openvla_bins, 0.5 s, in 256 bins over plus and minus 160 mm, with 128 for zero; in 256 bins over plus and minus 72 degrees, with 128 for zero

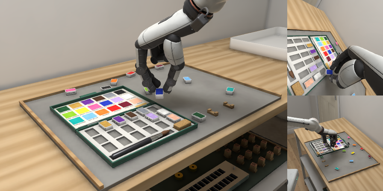R 41 -27 704, 6 83 56, -89 -21 40, 13, tips 21 48 176, 34 84 178, 9 82 177, -15 59 84, -31 58 76. Base. Camera 339, -1 -91 -41

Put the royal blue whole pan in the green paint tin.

104 143 97 137 90 110 0 128 128 128 128 128 128 128 128 128 128 128 128 128 128 128 128 128 128
